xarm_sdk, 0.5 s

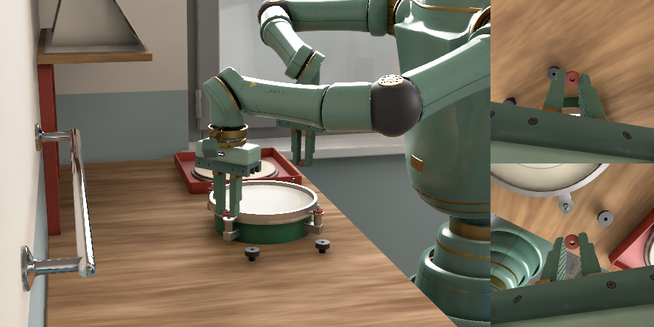R 373 -114 104, 0 0 -100, 71 -71 0, 19. L 597 179 107, 1 0 -100, 71 -70 1, 19. Base. Camera 859 1525 583, -20 -94 -28, -98 21 0
right.set_servo_cartesian([372.6, -113.8, 104.4, -180.0, 0.3, 44.9])
right.set_gripper_position(144)
left.set_servo_cartesian([597.0, 178.5, 106.8, 179.7, -0.2, 45.2])
left.set_gripper_position(146)
base.move(0.0, 0.0, 0.0)

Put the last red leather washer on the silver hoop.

right.set_servo_cartesian([395.0, -89.1, 110.5, -180.0, 0.3, 45.0])
right.set_gripper_position(99)
left.set_servo_cartesian([576.1, 93.3, 111.4, 179.7, -0.2, 45.2])
left.set_gripper_position(101)
